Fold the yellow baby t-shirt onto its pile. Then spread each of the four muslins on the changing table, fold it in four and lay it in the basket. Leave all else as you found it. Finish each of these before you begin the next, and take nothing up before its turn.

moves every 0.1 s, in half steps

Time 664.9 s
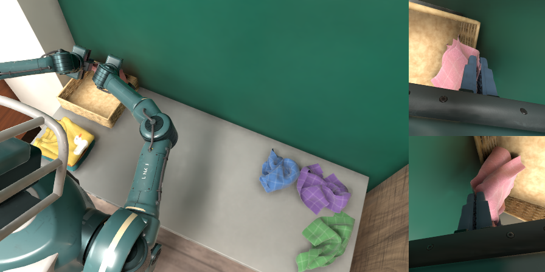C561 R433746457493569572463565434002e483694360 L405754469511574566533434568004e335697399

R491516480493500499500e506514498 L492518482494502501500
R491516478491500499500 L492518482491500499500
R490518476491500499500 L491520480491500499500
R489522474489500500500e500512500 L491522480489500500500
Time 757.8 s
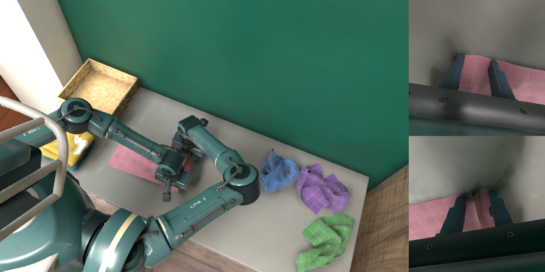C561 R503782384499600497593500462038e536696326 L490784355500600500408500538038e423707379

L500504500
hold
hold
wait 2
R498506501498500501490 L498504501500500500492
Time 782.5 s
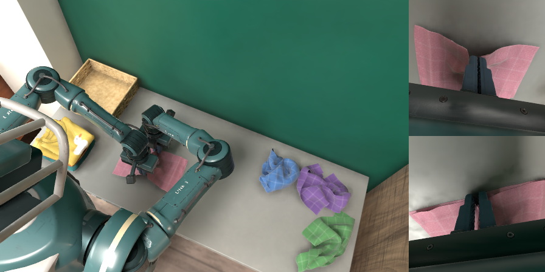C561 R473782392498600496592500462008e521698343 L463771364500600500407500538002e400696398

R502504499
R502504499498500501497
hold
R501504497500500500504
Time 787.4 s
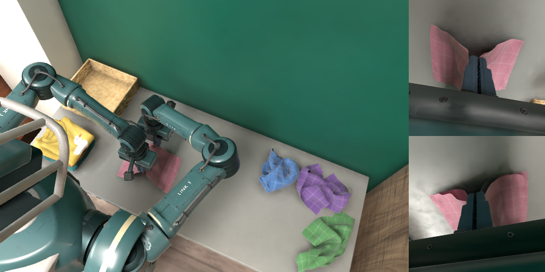C561 R474767392498600496593501462003e523690341 L463764364500600500407500538002e399692398

R501450502500502500500 L496466502500502500500
R500450504499504498500 L495462504500504500500
R500454504499504498500 L493458505502506499500
R499452507502506499500 L492452506502506499500
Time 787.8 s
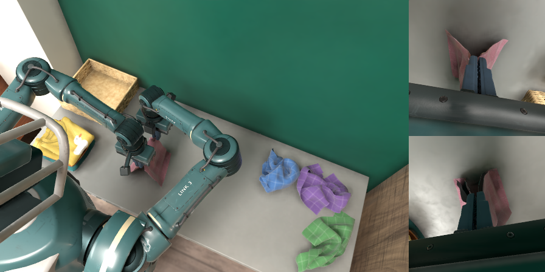C561 R474757392498600496592500460003e524685340 L462755365500600500408500540002e397688399

R498452505502508499500e497470497 L492450506502506499500e487464501
R498452505500508500500 L492446508500508500500
R498456505500508500500 L491448510500508500500
R500474504 L494468507
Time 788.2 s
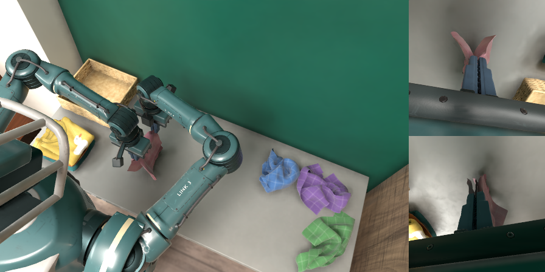C561 R474746393498600497589500455003e523679339 L460744367501600501411500545002e393681399

L498490501501502502500
R500500500
hold
hold
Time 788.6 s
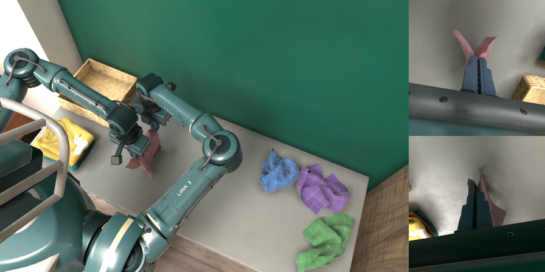C561 R474745394498600497589500454003e523678339 L460742367500600501411499546002e394680399

hold
hold
hold
R488486514503514501500 L477486523503514497500
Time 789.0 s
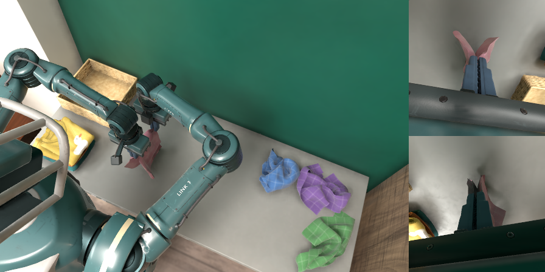C561 R474745394498600497589500454003e523678339 L460742367500600501411500546002e394680399

R478474525505528502500 L453474544505528496500
R472468531505534502500 L442468553505532496500
R471470530504532505500 L446470551506532498500
R473470529507532506500 L450470552508532499500
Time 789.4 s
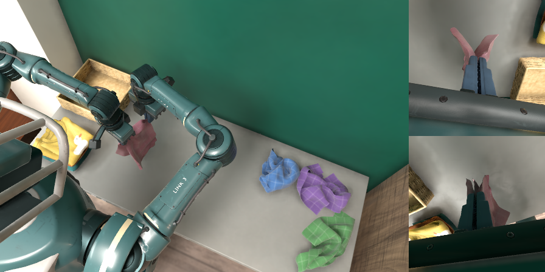C561 R468739400496600501576504436003e519676342 L449736377504600505424500564002e378678403

R472472531507532506500 L449472554508530499500
R472474531506532504500 L449474554508530499500e429490502
R471478530506530504500 L452478555508530499500e434492498
R471480530507530506500 L454480554509530501500e438498496
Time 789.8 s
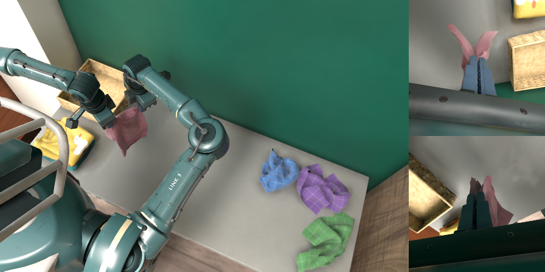C561 R462733406493600507559510420003e514673345 L438731389508599509440497580002e362677404

R472484531507530506500 L455482554509530501500e439500493
R470486532507528506500 L456486556509528501500
R469490530507528506500 L456492556510528502500
R469494530507528506500 L456494556512528502500
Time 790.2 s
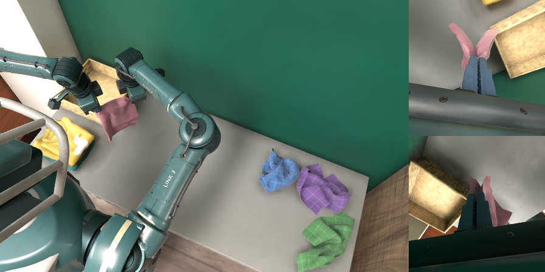C561 R456730413491599513539516409003e509672348 L428727400510599514459491591002e349678402

R466496532507528506500 L457496557512530502500
R464496533505530507500 L456496560510530504500
R460496534506532508500 L453496563511532506500
R458498533508532508500 L453496563511534506500
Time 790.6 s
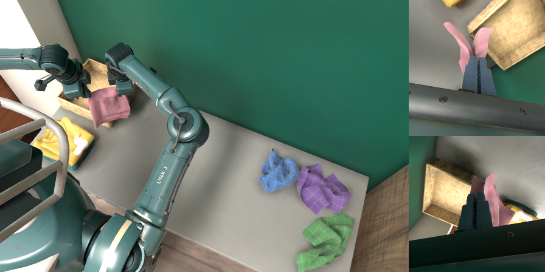C561 R448729420489598519517521404003e502672352 L418727413511598519482483597002e338680399

R455498532508532508500 L453498563512532508500e461504484
R456498534508532508500 L453498563512532508500e465504484
R458498535509530507500 L456496564512532508500e472502486
R458498535510528509500 L459496563513530510500
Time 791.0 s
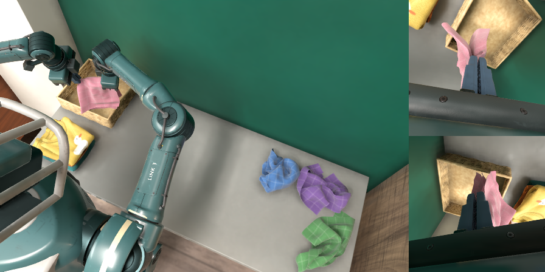C561 R438729427489596527493527404003e492672355 L408726427511596524507475597002e330681396

R460496534510528509500 L462498564513528510500
R464498533510526509500 L467500562513526510500
R468498533512522508500 L471498560512522508500
R475498532511518506500 L479498559512518508500
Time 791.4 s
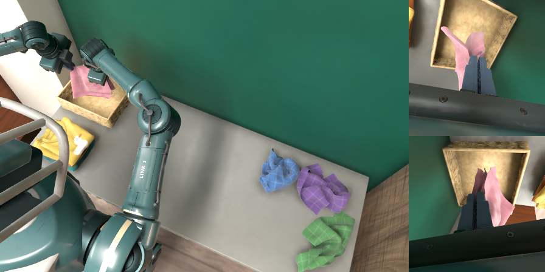C561 R430728435490593536472533410003e484673357 L401726441510595531527468591002e327683394

R480500530513516505500 L487498556514514507500
R488500529515510505500 L495500550515510505500
R497500529516506502500 L501500548514506503500
R505506533518504501500 L509506546516504502500
